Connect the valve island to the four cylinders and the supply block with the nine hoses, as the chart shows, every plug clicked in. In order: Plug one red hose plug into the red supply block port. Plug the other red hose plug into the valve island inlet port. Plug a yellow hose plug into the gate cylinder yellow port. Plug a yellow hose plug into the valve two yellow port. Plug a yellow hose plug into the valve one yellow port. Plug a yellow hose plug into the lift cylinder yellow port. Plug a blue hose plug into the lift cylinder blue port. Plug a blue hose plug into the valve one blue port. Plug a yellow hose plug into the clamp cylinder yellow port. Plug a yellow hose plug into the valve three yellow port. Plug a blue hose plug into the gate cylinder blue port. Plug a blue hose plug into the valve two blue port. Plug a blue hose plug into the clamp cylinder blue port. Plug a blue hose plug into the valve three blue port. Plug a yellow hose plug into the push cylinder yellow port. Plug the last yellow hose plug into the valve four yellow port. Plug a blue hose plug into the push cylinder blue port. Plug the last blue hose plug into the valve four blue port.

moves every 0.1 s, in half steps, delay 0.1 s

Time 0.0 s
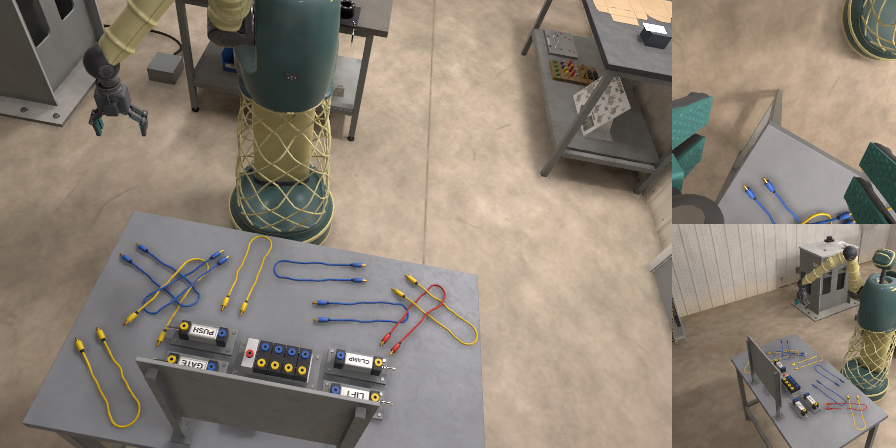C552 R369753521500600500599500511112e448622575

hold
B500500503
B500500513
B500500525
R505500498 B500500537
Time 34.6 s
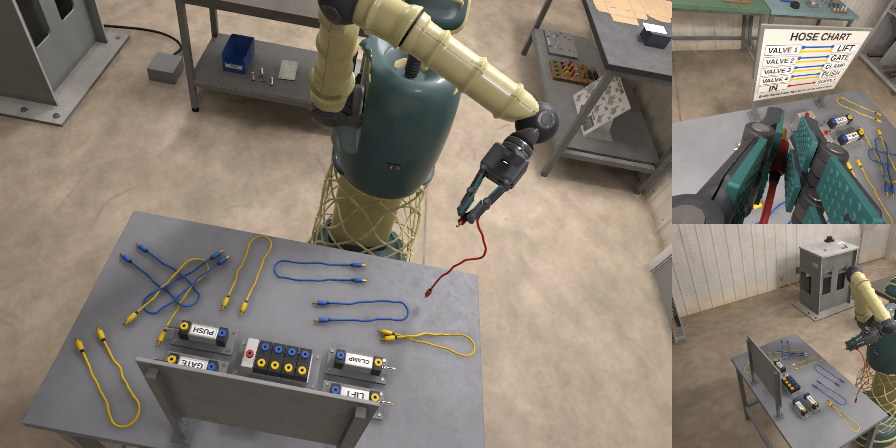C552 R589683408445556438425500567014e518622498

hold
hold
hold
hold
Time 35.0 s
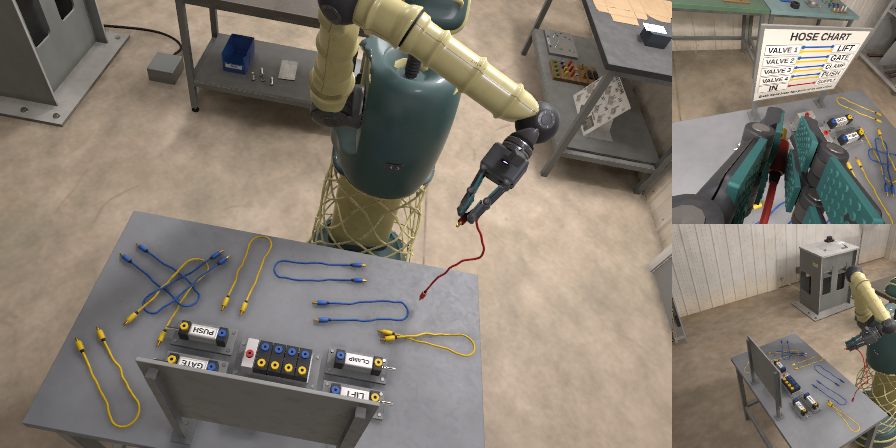C552 R589683408445556438425500567014e518622498

hold
hold
hold
hold
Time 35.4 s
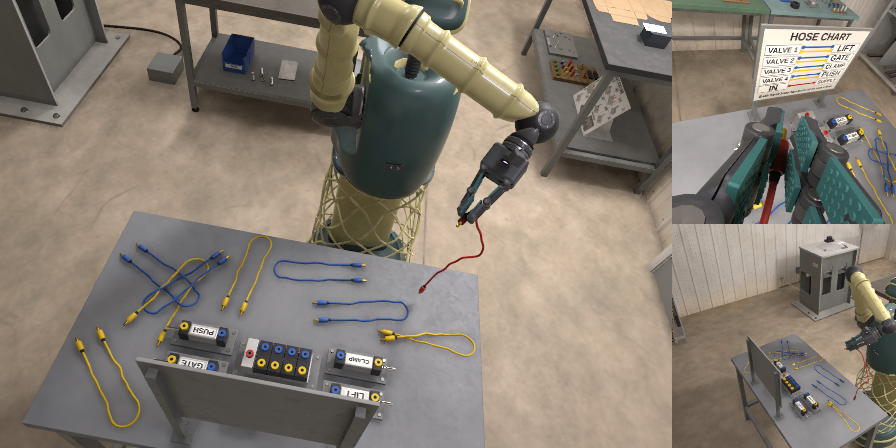C552 R589683408445556438425500567014e518622498

hold
hold
hold
hold
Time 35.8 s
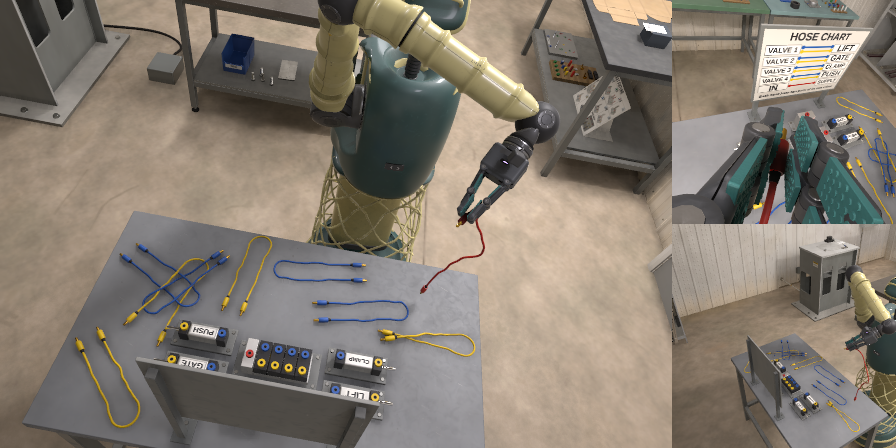C552 R589683408445556438425500567014e518622498

hold
hold
R500530500
R496564498501502498500e503512477
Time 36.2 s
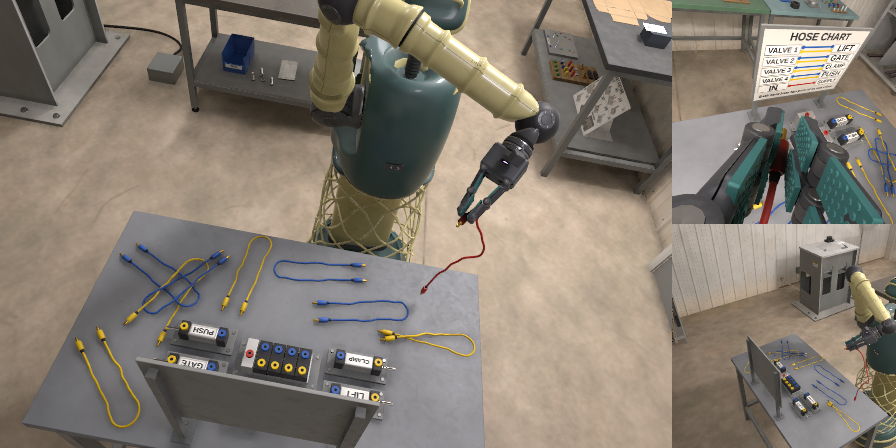C552 R589683408445556438425500567014e518622498

R475584483506514492500e495524457
R450588466515530483500e484534443
R427580454522544475500e467542432
R412568449522552471500e449548432
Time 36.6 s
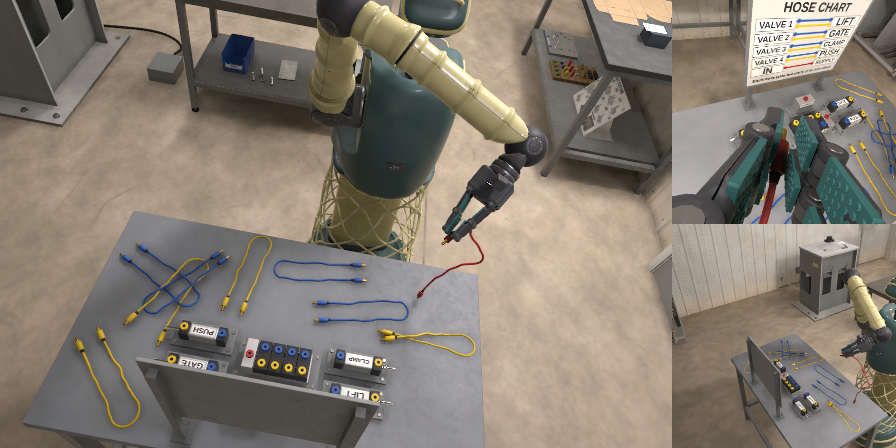C552 R582702404441565452437500578014e514630486

R404560450519556467500e435552438
R406558450515556465500e427554445
R408556451512556463500e420552455
R406558450508556462500e413554463
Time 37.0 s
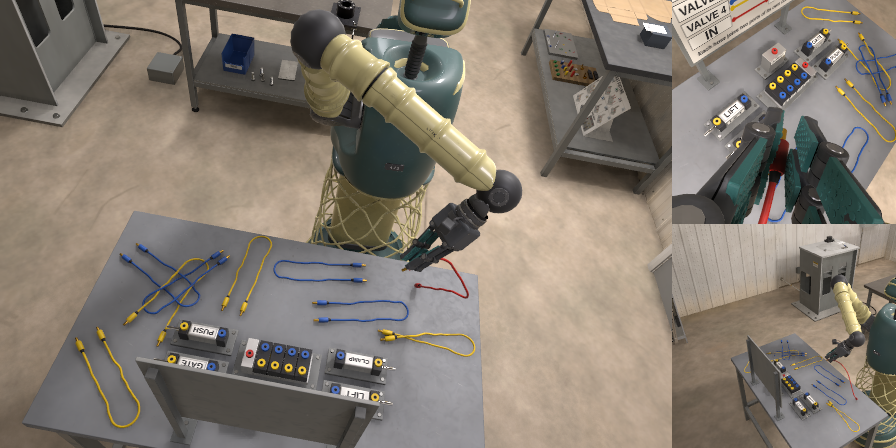C552 R564714394445582482469500595014e503638476

R404562454504556462500e403556474
R404564456499554462500e399556483
R405566457494554463500e395554494
R410568457489556463500e394554502
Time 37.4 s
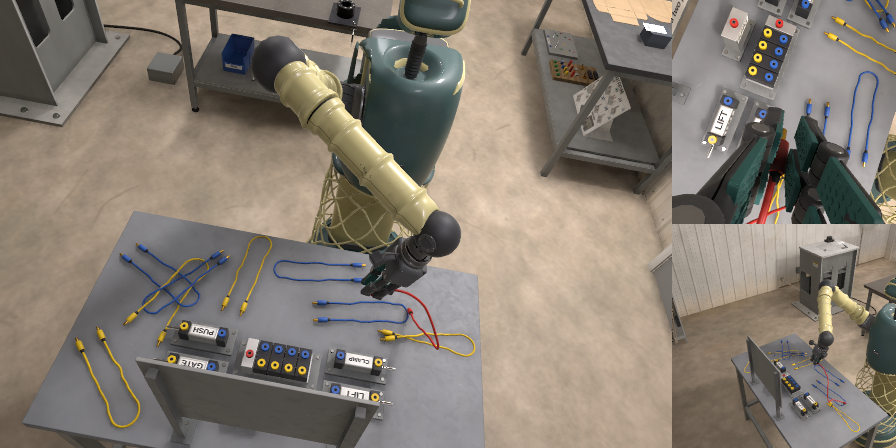C552 R540729382472596505517500599014e477653470

R412570458485556463500e393554513
R412570458482556464500e394554523
R412572460479556467500e400552530
R415572459475556470500e408546536
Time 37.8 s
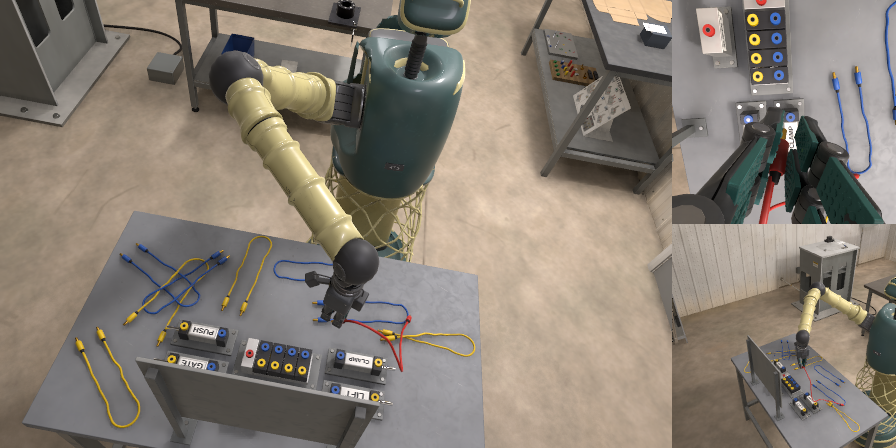C552 R520745373500600500557500582014e455665473

R418572459471556474500e417540541
R420570459467554477500e427534542
R422570459465554480500e443524538
R426568460466554483500e462512530
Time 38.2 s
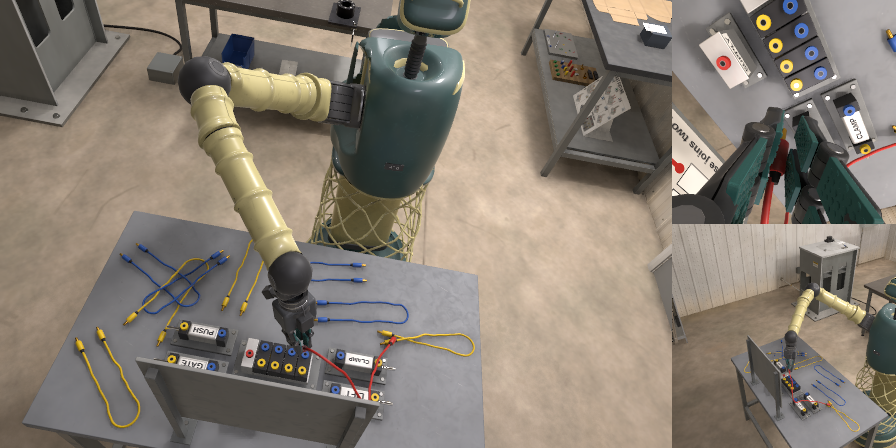C552 R502762363515596476586500551014e440673481

R436560463468548488500e486496520
R448550469471540492500
R463536479478530495500
R476522486485520499500
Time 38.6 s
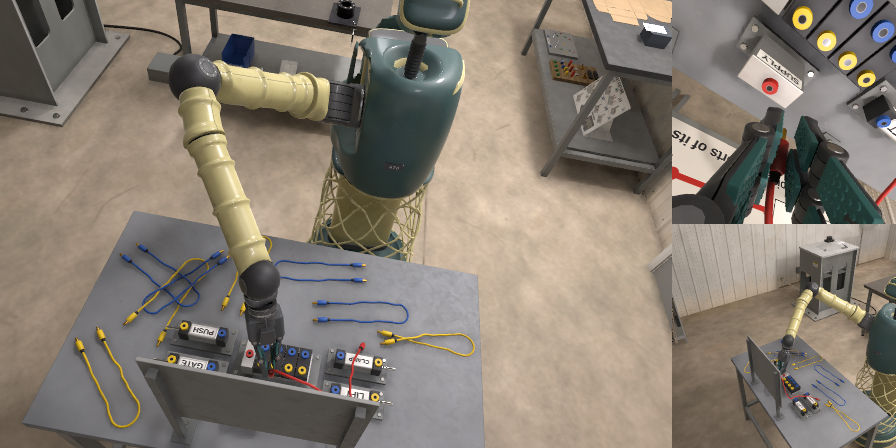C552 R488775356511587451598499520014e439672483

R488508492490510502500
R497502496495504502500
hold
R504498500500500500500
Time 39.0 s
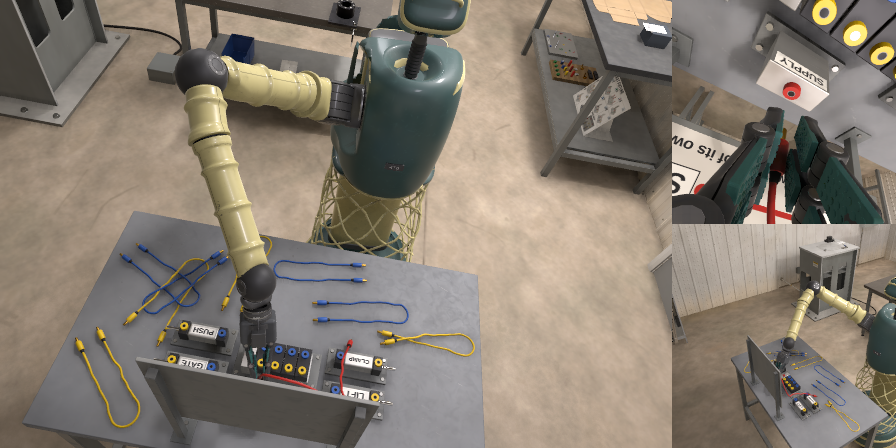C552 R485778354507583445599500512014e442669482

hold
hold
hold
hold
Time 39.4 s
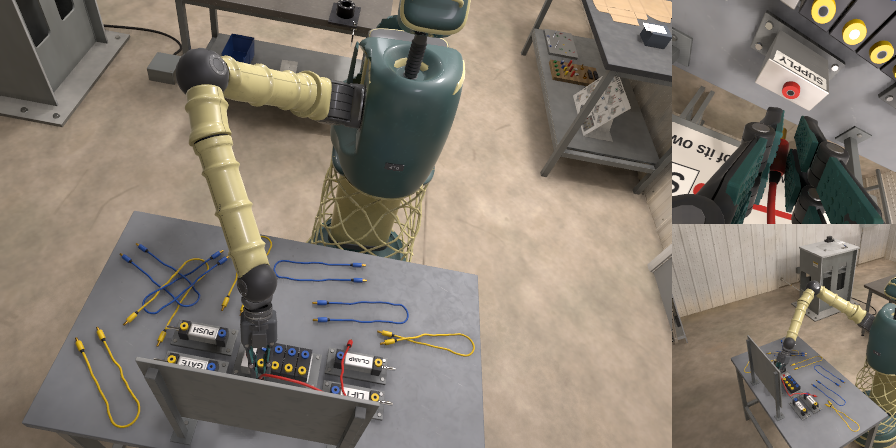C552 R485777354507584445599500512014e443669482

hold
hold
R499498502
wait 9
R502518501498500499500
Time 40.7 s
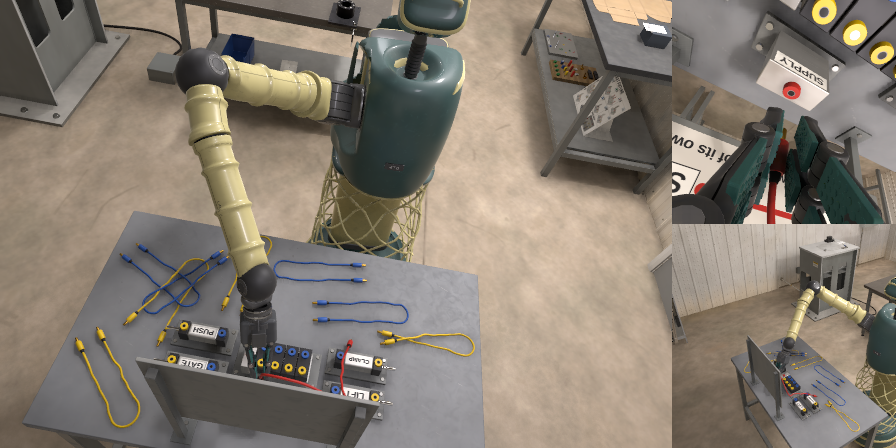C552 R485777354507584445599500512014e442669482

R502538501496500498500e509506487
R502544501e511508483
R500538500e508508484
R502528501e507506486
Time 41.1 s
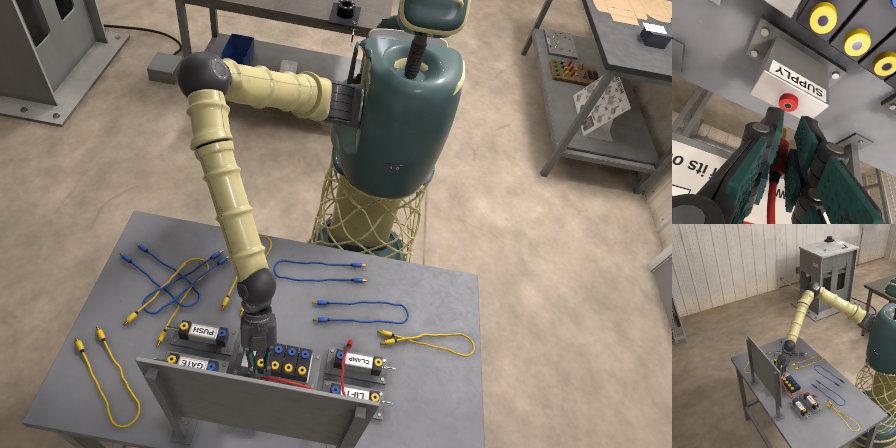C552 R485785354508583444599499513014e444670479

R502524501e508504488
R502518501e507504490
R500514500e504504493
R499512502e503502495
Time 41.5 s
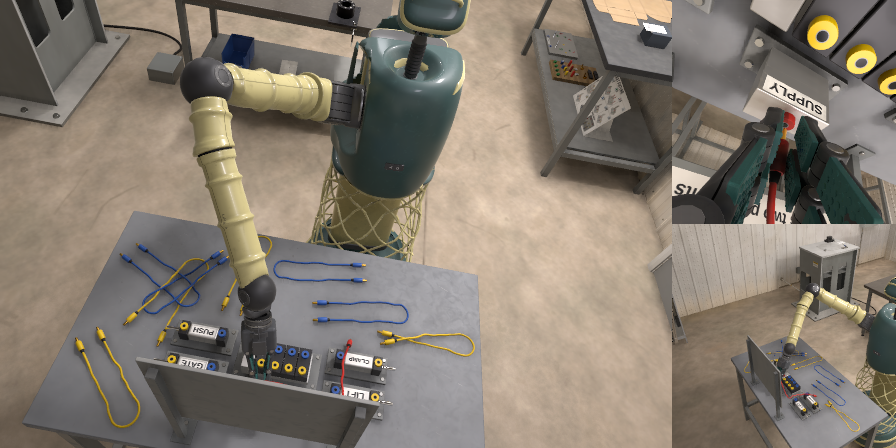C552 R485790354507583444599499513014e446671477

R501510503e503502495
R502504501e502502496
Re501502498
hold
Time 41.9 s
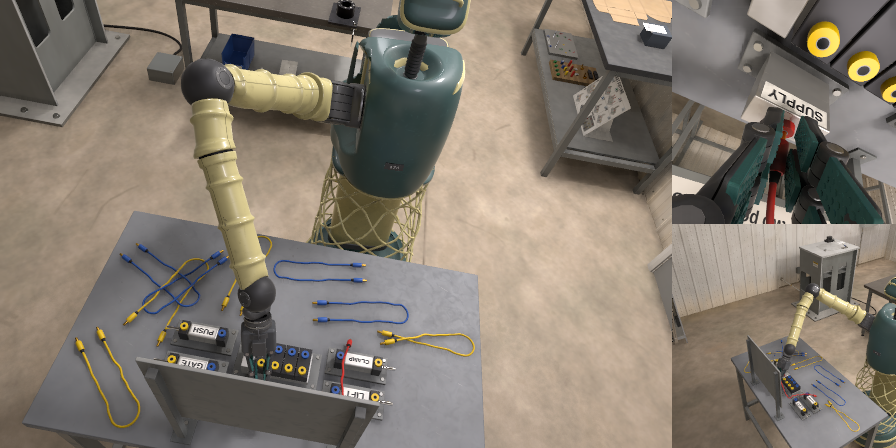C552 R485791354507582444599500512014e446671476

hold
R502514501e501506494
R502524501e505508489
R502528501e507510486
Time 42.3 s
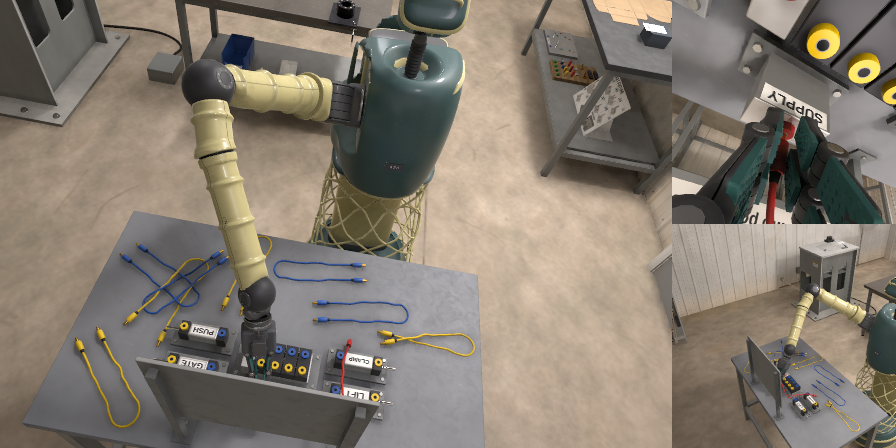C552 R485793354507582443599500512014e447671475

R502528501e505512487
R503528499e502514487
Re497514492
R503512499
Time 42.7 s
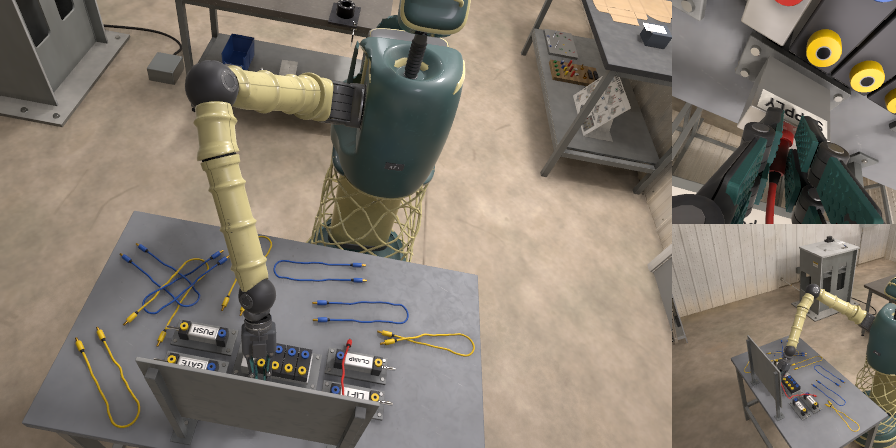C552 R485794354507581442599500512014e449671474

R503506499
R502502501
R502500501
hold
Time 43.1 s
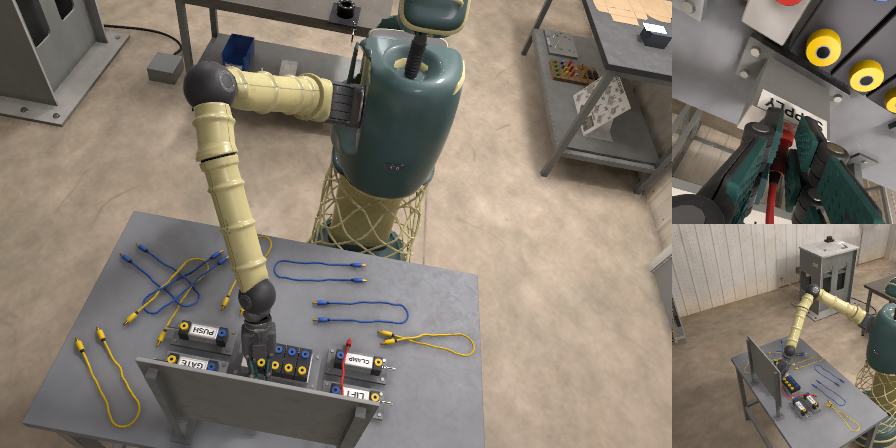C552 R485794354507582444599500512014e448672475

R502500501
hold
hold
R502500501500500500511
hold
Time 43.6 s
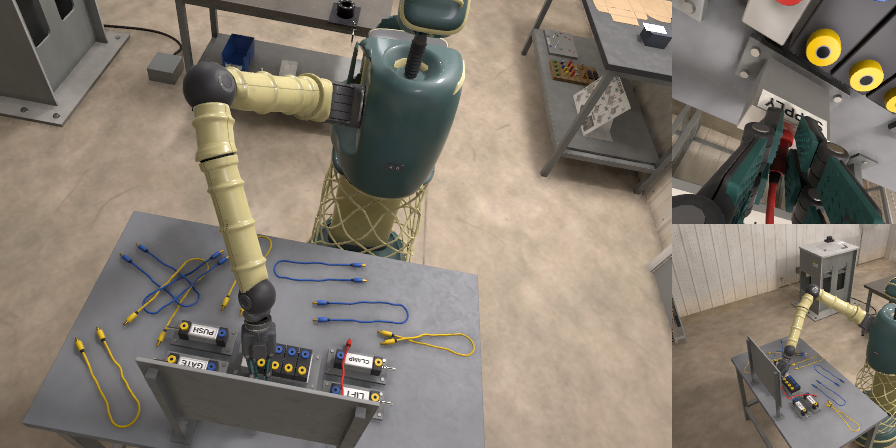C552 R485794354507582444599500512015e448672474

hold
hold
R500484509e491494513
R497456523e480480535
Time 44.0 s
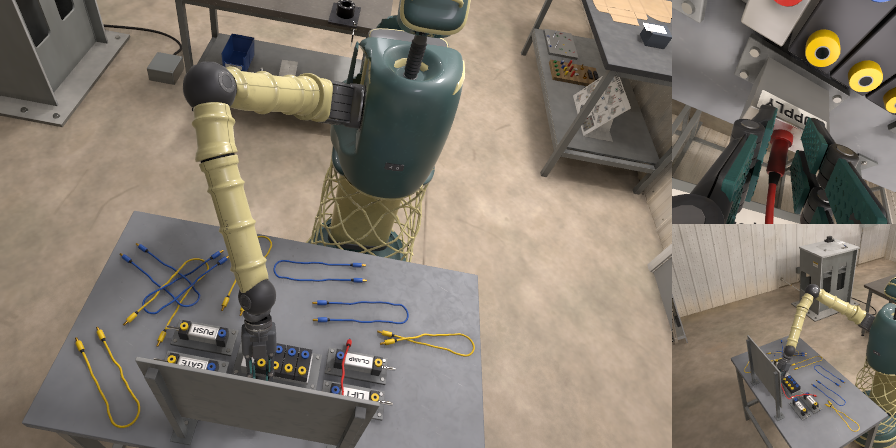C552 R485794354507582444599500512025e448672474

R515444541508504502500e487468538
R547456557521508502500e510466521
R581486561534512504500e538472490
R603518558546518503500e560488456
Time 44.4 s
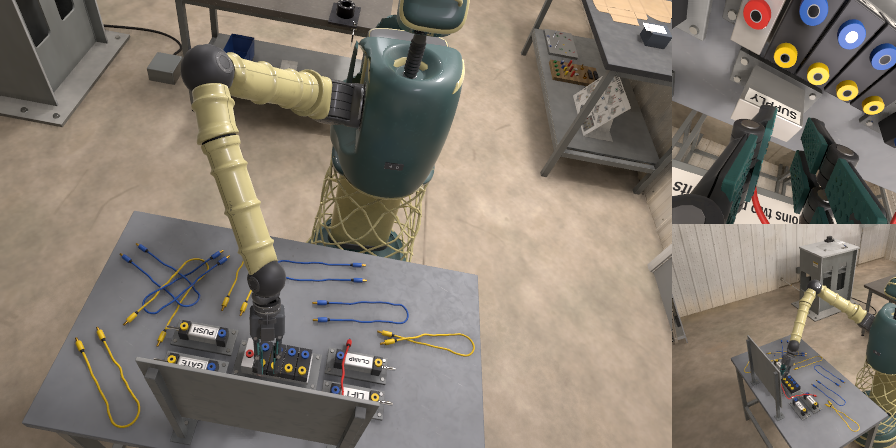C552 R494785366503589455600500507025e449664480

R614538558553520502500e571506435
R618538559554520500500e572518429
R619532562555520497500e566526430
R621526566555520494500e561534432
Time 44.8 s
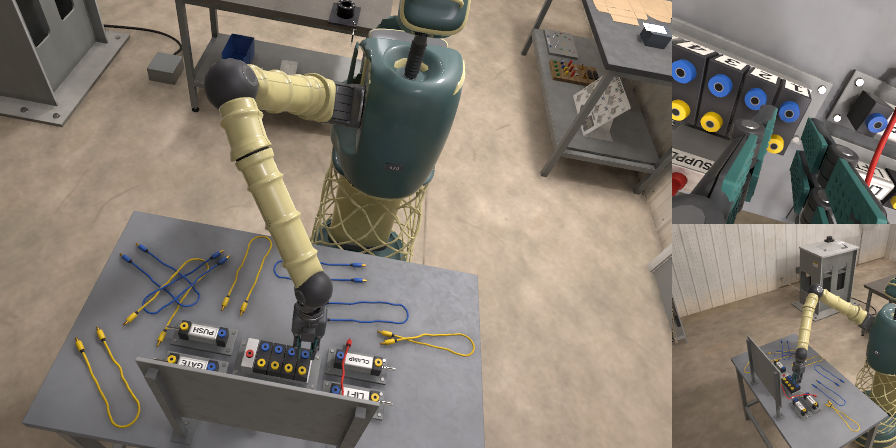C552 R518792379499600492600500491025e464666466

R615526560551518492517e552542437
R600526550545516491500e544546444
R579522540537512494500e534544454
R556518531526510493500
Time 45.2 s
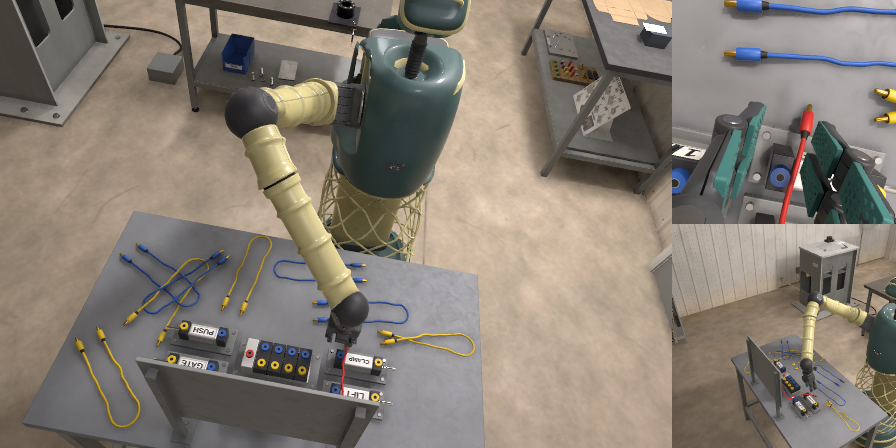C552 R539797390504597524598501479042e474674455

R535512520516506495500
R515506510508504497500
R506502501
hold
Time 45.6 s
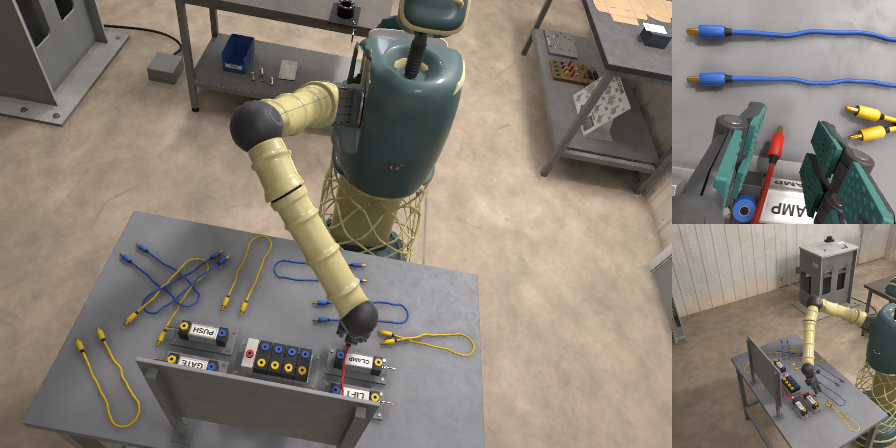C552 R544798392508595531597500475042e476677452

hold
R499500502
hold
R497510501503500499486
R498530499507502499500
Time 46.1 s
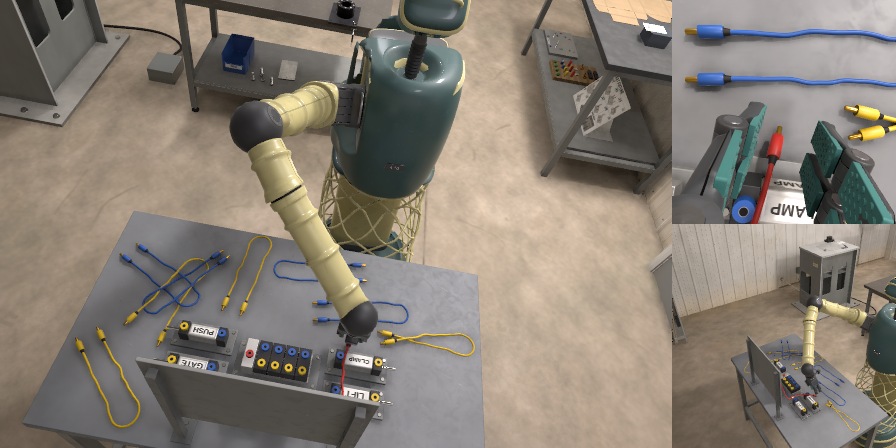C552 R544799393508595531597500475042e476678452

R498542499508502497500
R500540500
R499528502
R502520501
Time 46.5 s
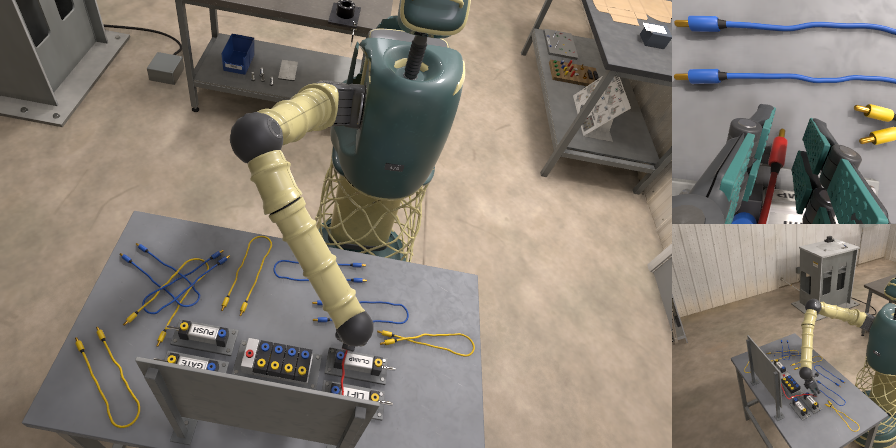C552 R544807392509593535597500474028e476684448

R503514499e498510495
R500512500e497508496
Re498504499
hold
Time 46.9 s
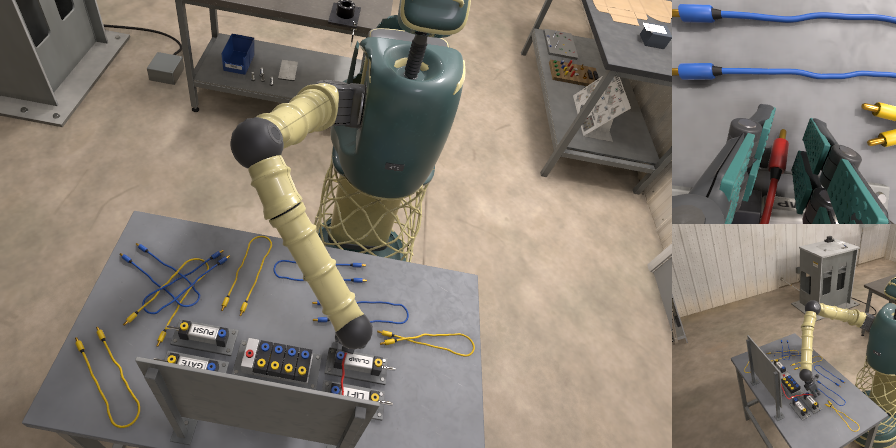C552 R544810392509593535597500474028e476685447

R502498501500500500479
hold
hold
hold
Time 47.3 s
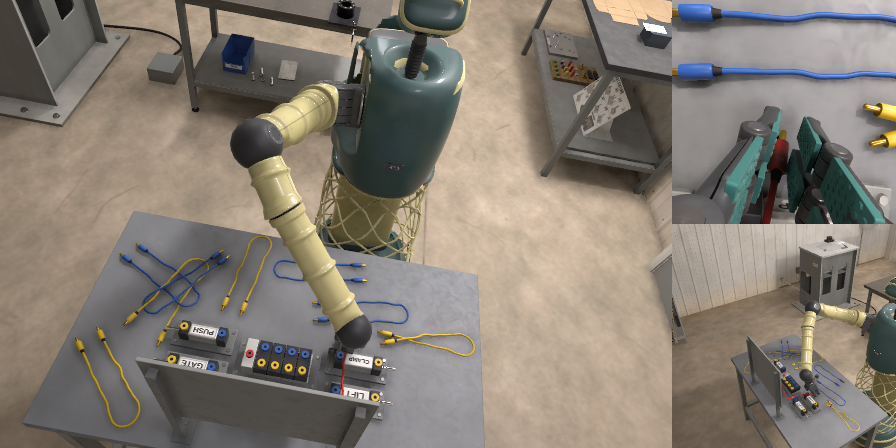C552 R544810393510593535597500474014e476685447

hold
hold
R500468500
R489438499496498500500
R452434494482492504500e466446546
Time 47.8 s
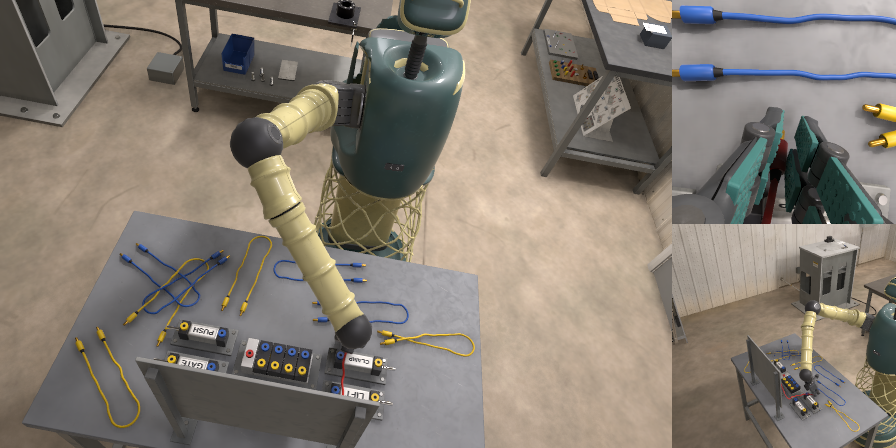C552 R543805392510593534597500475014e475681450

R409448490470486507500e443442563
R384460486461482507500e429442578
R376466484457480505500e423448586
R376464484455480504500e417456593
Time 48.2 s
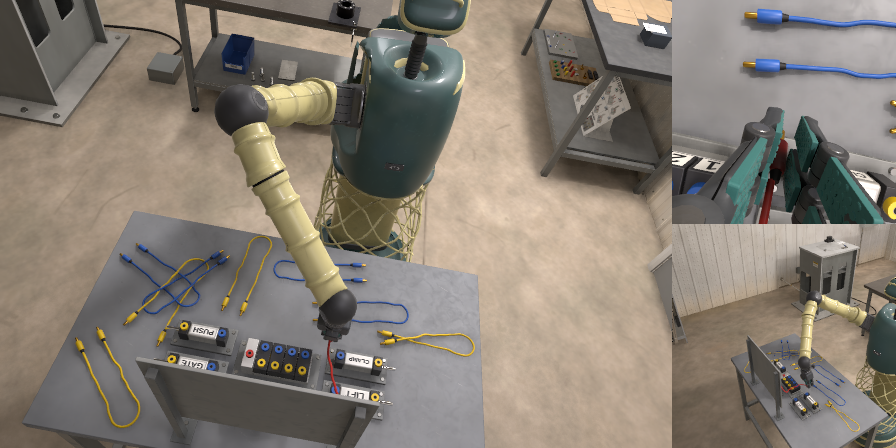C552 R526796390504599516599499483014e465672461

R377460483455480504500e415466598
R374462479454482502500e412482599
R375468477455482500500e410498598
R388474477460484500500e418512586
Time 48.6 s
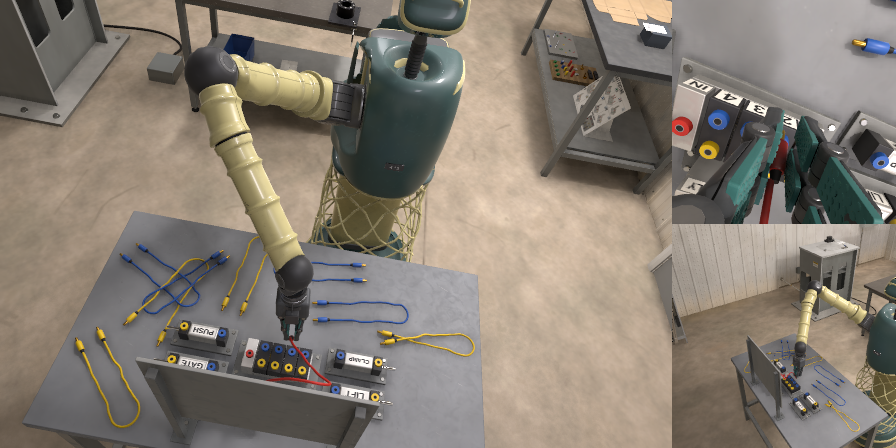C552 R495787385503598478600497501014e440666488

R408480478467488499500e430522572
R433484482476492499500e447522552
R454490488483494498500
R477496493491496500500
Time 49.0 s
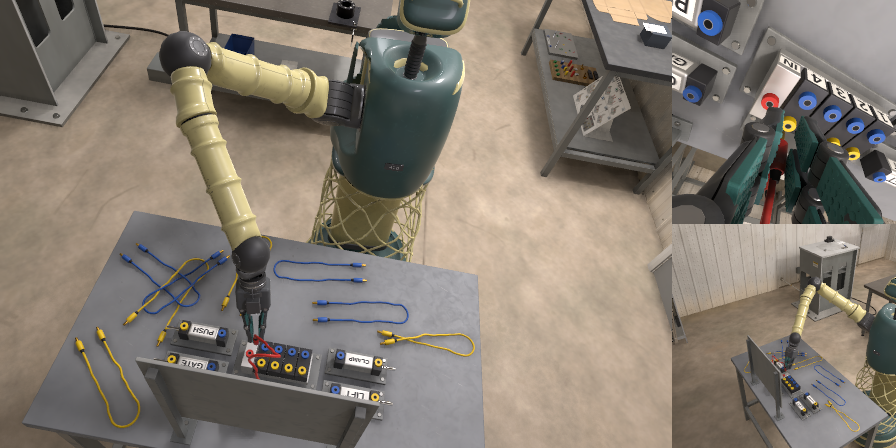C552 R477783381507591458599497511014e427671500

R491498495496498500500
hold
hold
hold
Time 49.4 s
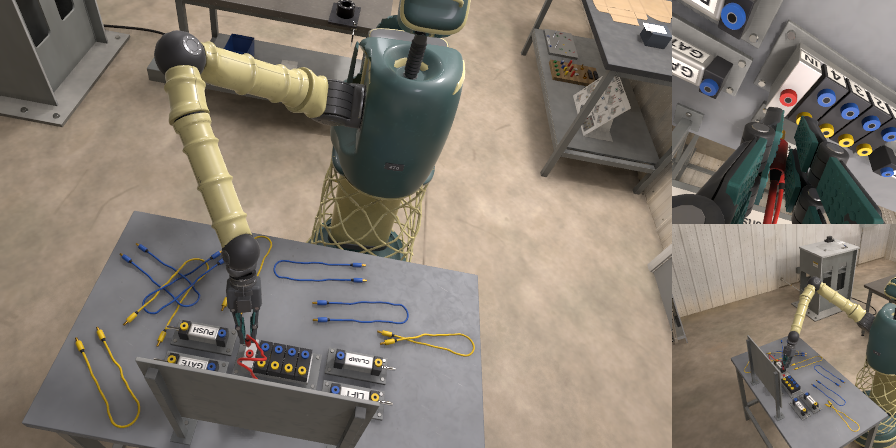C552 R475783381508589456599497512014e426671501

hold
R503498499
hold
R503498499
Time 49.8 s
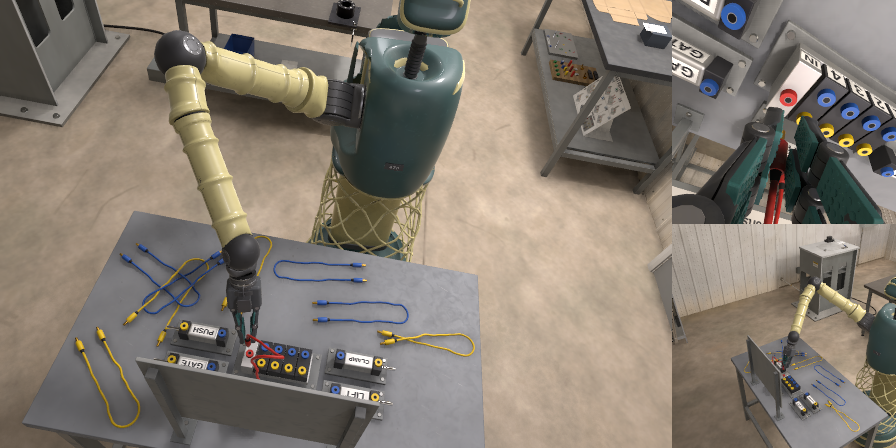C552 R475783380508589456599497512014e427671501

hold
R503498499
hold
hold
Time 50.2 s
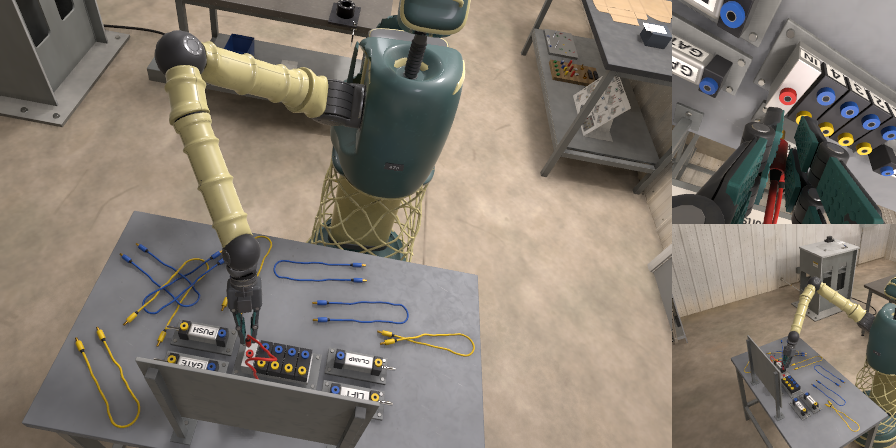C552 R475782380508589456599497512014e427671501

R501500503
R500508504497500501500
R502524505
R502536505496500503500
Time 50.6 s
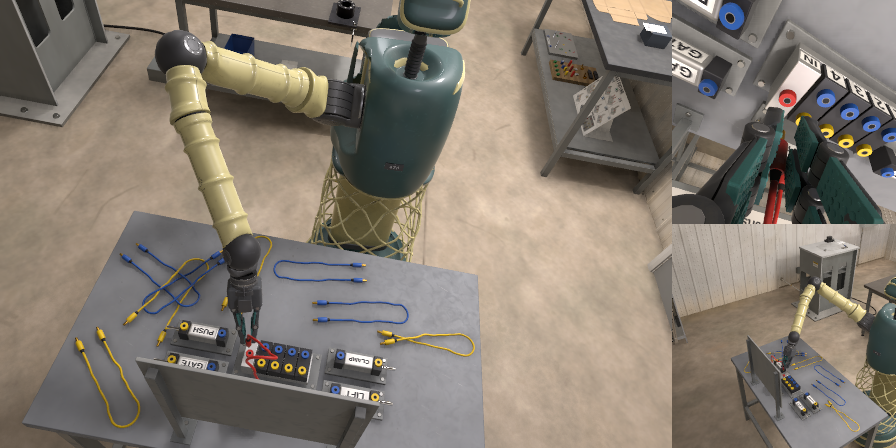C552 R475785381508589455599497512014e427671500

R501538503
R502532501e503510486
R500528500
R500522500
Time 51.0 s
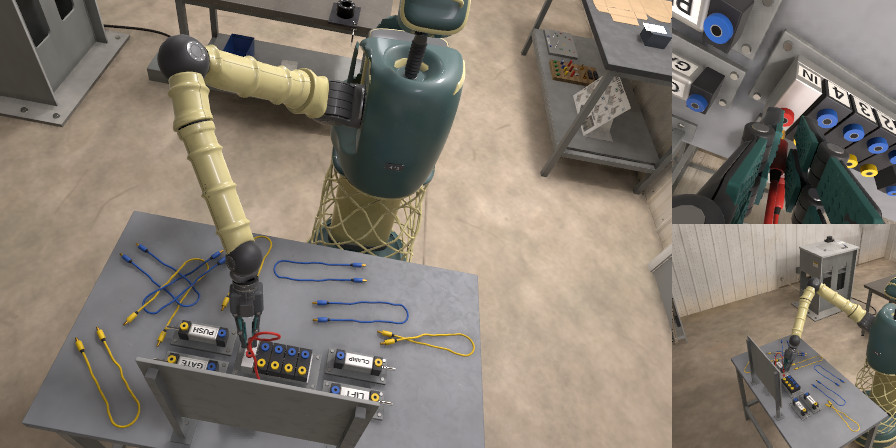C552 R475793381507588454599499512014e429672496

R502516501
R502512501
R502510501
hold
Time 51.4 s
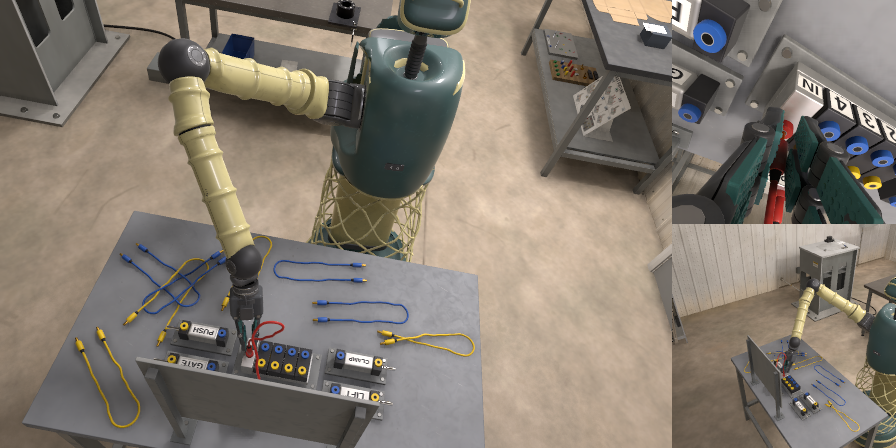C552 R475796381507588453599498512014e430673495

R500504500
R500504500
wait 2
R500514500
R500524500
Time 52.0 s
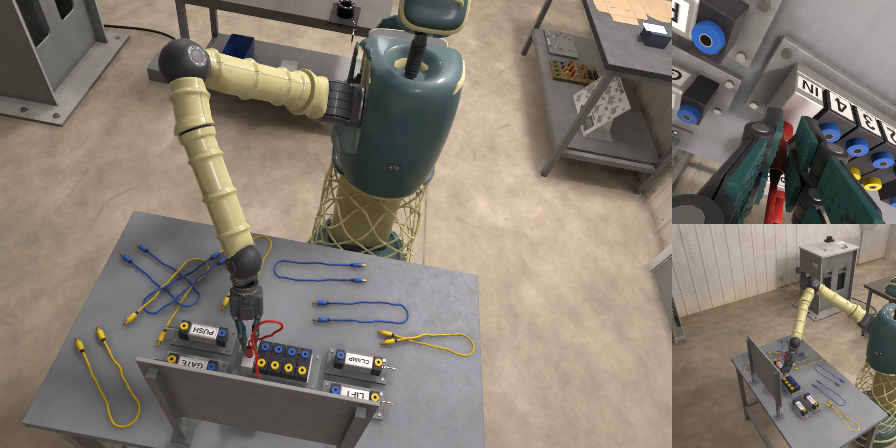C552 R475796381507588453599498512014e430673494

R500528500
R500528500
R500528500
R502518501
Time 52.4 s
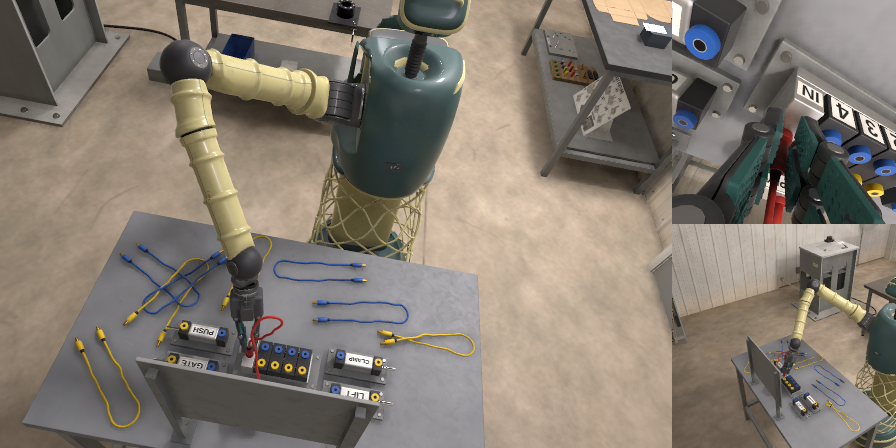C552 R475799381507587452599499512014e431673493

R502512501
R502506501e491512500
R502502501e494510499
R502500501
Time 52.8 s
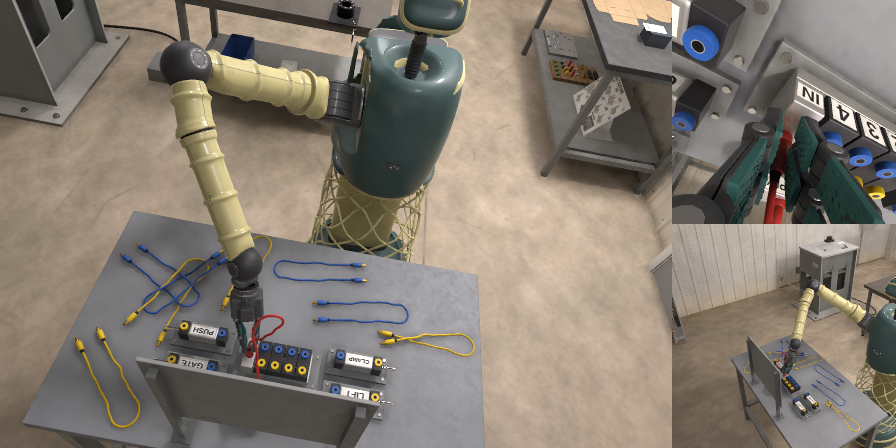C552 R475799381507588453599499512014e430673493

hold
R499500502
hold
hold
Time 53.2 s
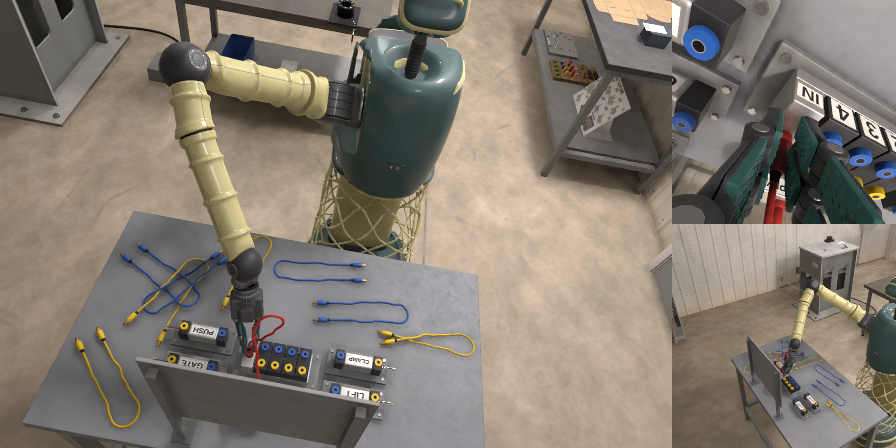C552 R475798381507588453599499512014e430673493

R502500501500500500511
hold
R500500500
R500500500
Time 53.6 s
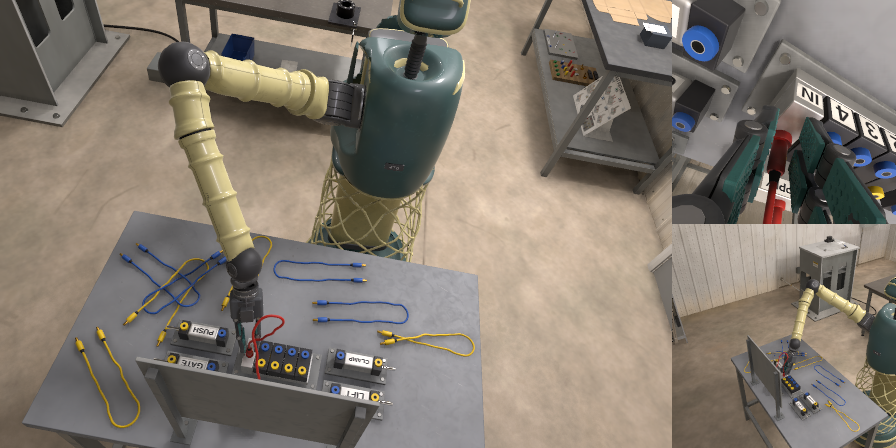C552 R475799381507588453599498512025e430673493

R501484507
R499454520
R478440525508498502500e463504555
R447450525522492505500e447534552
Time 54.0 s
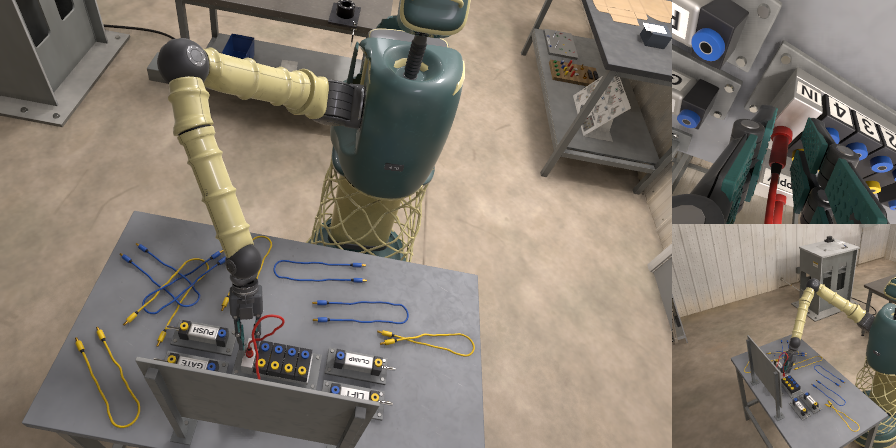C552 R474792384507588454599499512025e426672500

R418474517535488506500e456544529
R392502506547484508500e479544487
R377522500556480513500e504542448
R369528499559478516500e525534423
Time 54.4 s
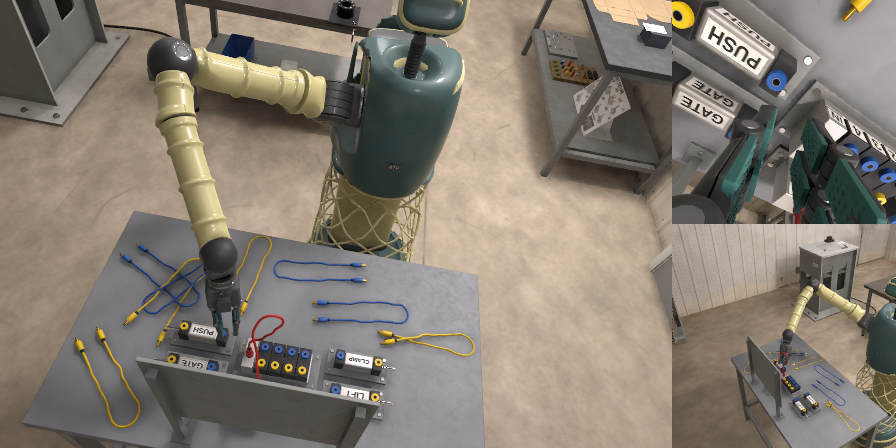C552 R458788387506597476598499520025e420679503

R366528500560478519500e543530405
R366524500558478523500e555530396
R366520500559478525500e565540389
R366520500557478529500e571552386
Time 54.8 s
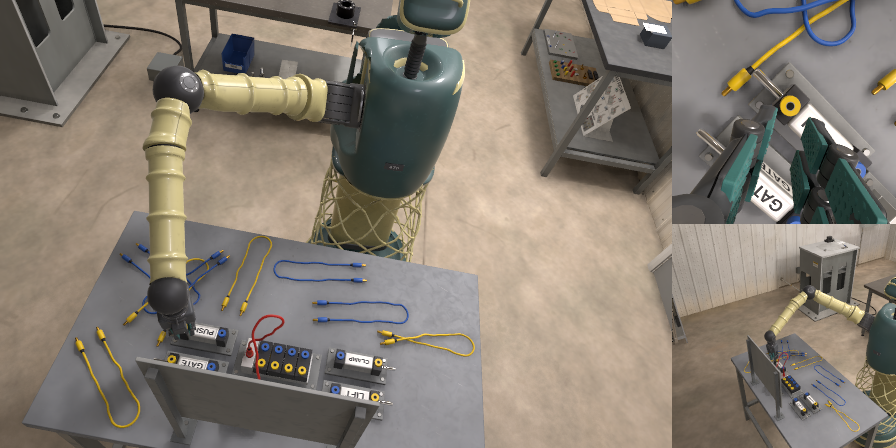C552 R428794387494598519593499536025e427687485

R365522501556476531500e572568388
R368522500556476535500e572588393
R374522501554478536517e567604404
R387520501546480534500e556606421
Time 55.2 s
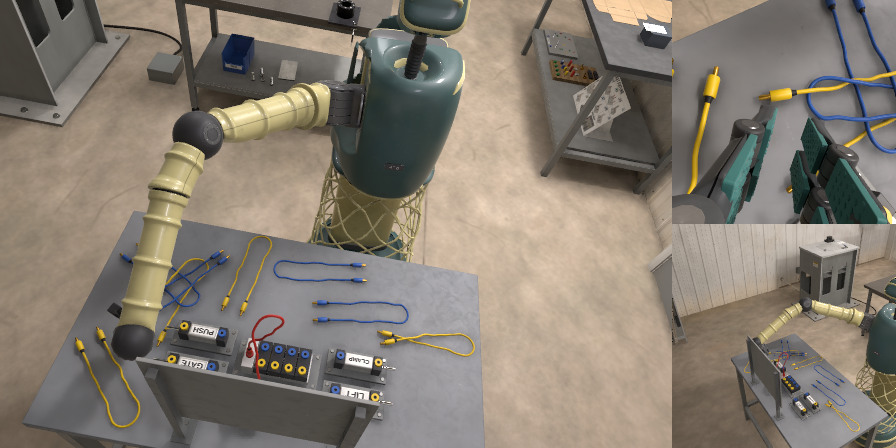C552 R396798387466574558585499552025e445708457

R407518502538482531500e547598443
R434512502529486523500e531580464
R457506501519490516500
R478502500508494511500
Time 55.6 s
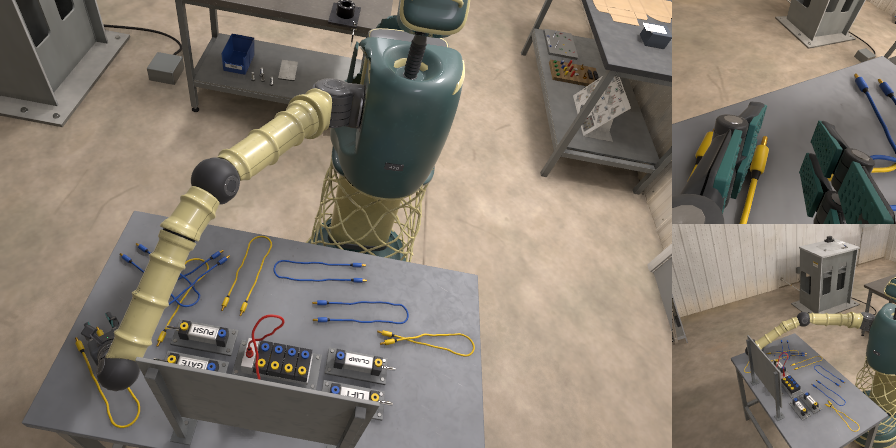C552 R377802387448551569580499560042e452726448

R491502500504496506500
R497500501
hold
hold
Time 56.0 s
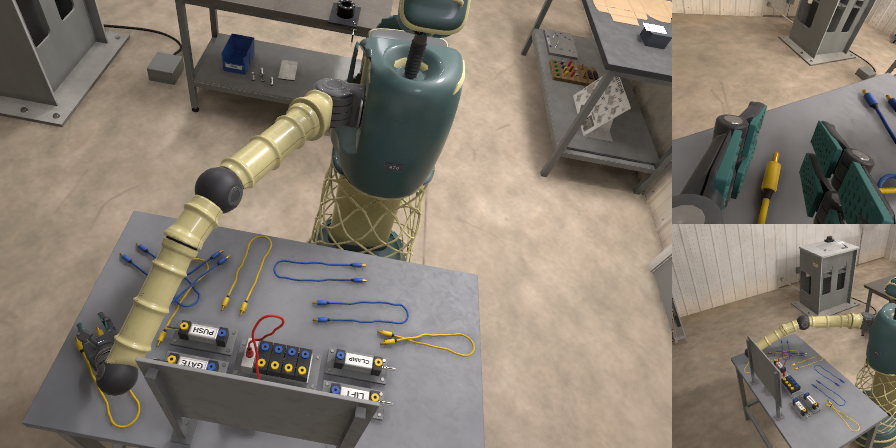C552 R375802387445547569578500562042e452727448

R502512505490502493486
R503524508482504487500
R501528507486504488500
R502530501
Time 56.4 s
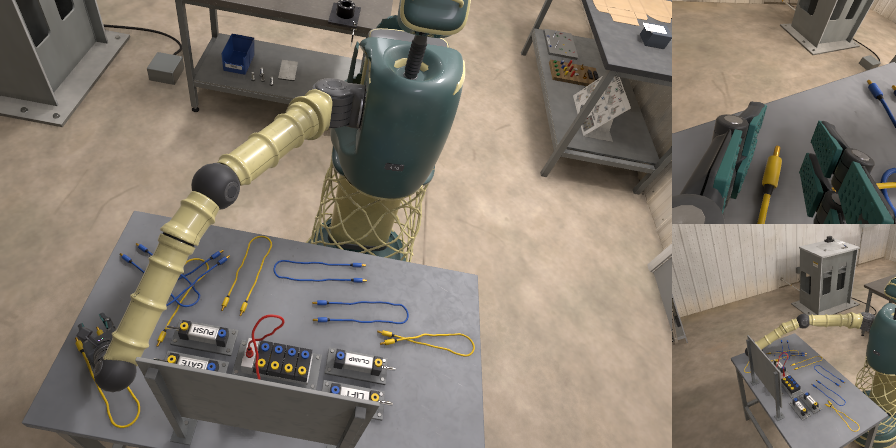C552 R375806388449555566579500561042e449725450

R502526496
R503520499
R501510503
R501504503
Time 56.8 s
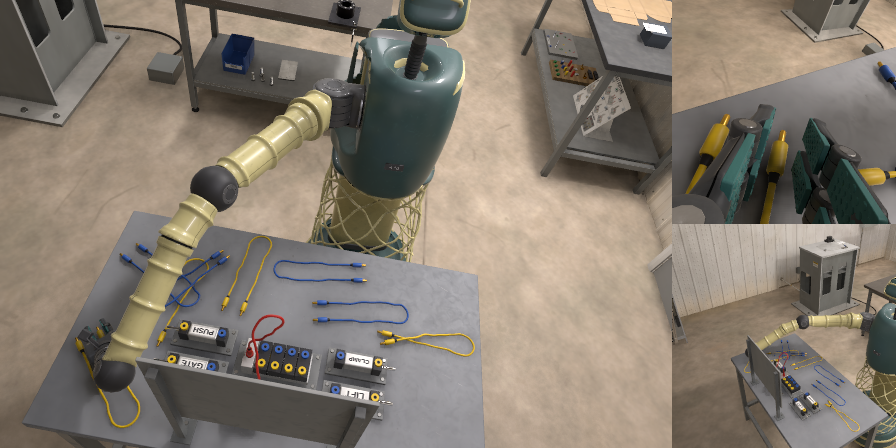C552 R375811388450557566580500560028e449729450

hold
hold
R502498501500500500479
hold
